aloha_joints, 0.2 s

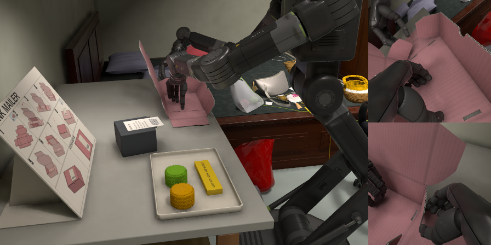R joints 27 27 18 70 58 -93 -26, 483 -373 859, -20 46 -86, 95 32 -5, 28, tips 15 25 124, 21 68 125, 4 69 125, -13 69 121, -27 71 109. L joints 60 -2 -84 64 71 -47 -19, 435 -186 817, 0 -1 -100, -17 99 -1, 65, tips 15 -8 125, 21 -88 125, 4 -87 126, -12 -89 122, -27 -90 109. Torso joints 341. Base. Camera 354 1215 1333, 5 -92 -40, -100 -4 -3
[1.052, -0.039, -1.461, 1.117, 1.236, -0.819, -0.329, 0.67, 0.015, -0.008, 0.125, 0.021, -0.088, 0.125, 0.004, -0.087, 0.126, -0.012, -0.089, 0.122, -0.027, -0.090, 0.109, 0.472, 0.465, 0.315, 1.228, 1.005, -1.616, -0.454, 0.29, 0.015, 0.025, 0.124, 0.021, 0.068, 0.125, 0.004, 0.069, 0.125, -0.013, 0.069, 0.121, -0.027, 0.071, 0.109, 0.341, 0.000, 0.000, 0.000]

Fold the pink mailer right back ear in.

[1.034, -0.036, -1.468, 1.102, 1.233, -0.808, -0.340, 0.65, 0.015, -0.009, 0.125, 0.021, -0.089, 0.125, 0.005, -0.084, 0.126, -0.012, -0.089, 0.122, -0.027, -0.090, 0.109, 0.418, 0.459, 0.285, 1.367, 0.987, -1.609, -0.500, 0.29, 0.015, 0.025, 0.124, 0.021, 0.067, 0.125, 0.004, 0.069, 0.125, -0.013, 0.069, 0.121, -0.027, 0.071, 0.109, 0.340, 0.000, 0.000, 0.000]
